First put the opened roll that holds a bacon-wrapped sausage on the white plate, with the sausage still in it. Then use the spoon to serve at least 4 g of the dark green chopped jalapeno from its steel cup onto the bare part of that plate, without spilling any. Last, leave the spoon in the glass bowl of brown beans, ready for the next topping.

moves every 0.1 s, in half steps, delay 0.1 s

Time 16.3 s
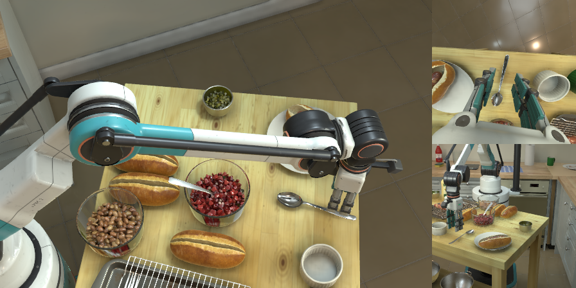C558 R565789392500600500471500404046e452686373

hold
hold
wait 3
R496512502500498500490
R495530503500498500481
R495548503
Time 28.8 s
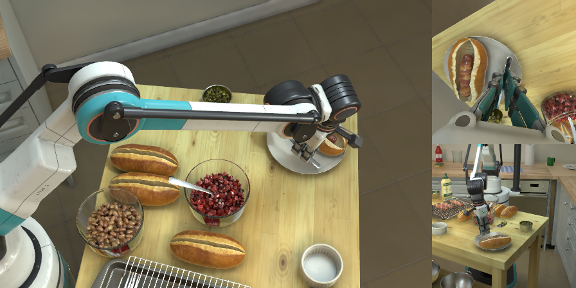C558 R550796426486598512433499426011e453690384

R552498457492502491500
R547498461488502486500
R534496471484500482500
R519494482479500478500
R505492497477500474500
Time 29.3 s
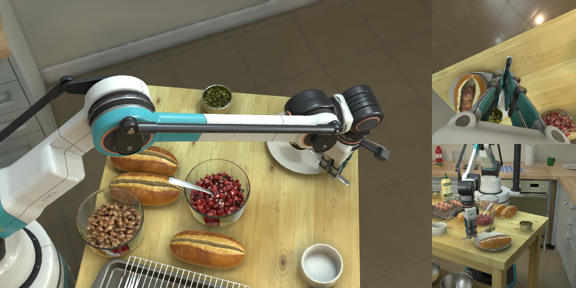C558 R564796415496600503432500427011e457694382

R496488505477500474500
R491484508474500474500
R488480508474500474500
R487476510476500473500
R487472510476500473500
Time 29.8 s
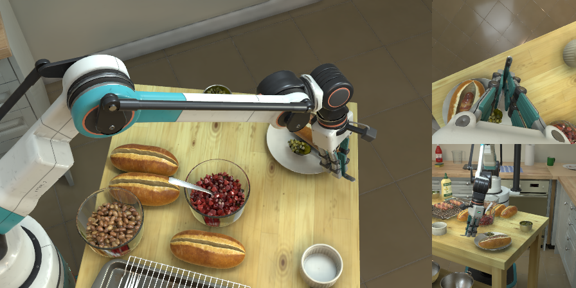C558 R564794415520596481432500427011e449687387

R486472512474500474500
R484472513474500474500
R483472515476500476500
R480470515476500476500
R480470515476500473500
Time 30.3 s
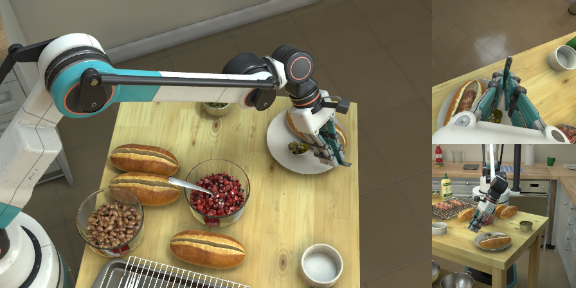C558 R561787419542582460432500427011e440682394

R480470515476500473500
R479472517476500476500
R478474518476500476500
R478476518474500474500
R477476520474500474500
